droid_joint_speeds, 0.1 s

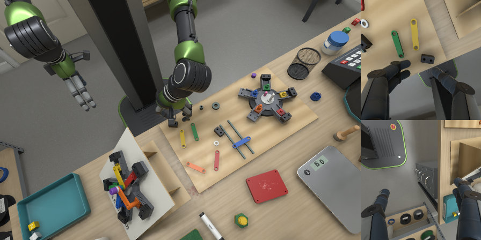R joints 0 -43 129 0 -109 0, 191 -221 164, 29 0 -96, 96 0 29, 126, tips 0 -75 146, 12 74 147, -12 74 147. L joints -25 1 81 38 -88 79, 385 9 73, 2 3 -100, -53 -85 -3, 42, tips 0 30 145, 12 -29 147, -12 -29 147. Torso joints 769. Base. Camera 685 -86 697, -40 15 -90, 50 86 -8

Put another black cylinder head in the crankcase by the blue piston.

[0.00, 0.00, 0.00, 0.00, 0.00, 0.00, 0.00, 0.000, 0.000, 0.000, 0.000, 0.000, 0.000, 0.000, 0.000, 0.000, -0.02, 0.05, -0.17, 0.03, 0.09, -0.07, 0.67, 0.000, 0.000, 0.000, 0.000, 0.000, 0.000, 0.000, 0.000, 0.000, 0.000, 0.000, 0.000, 0.00]
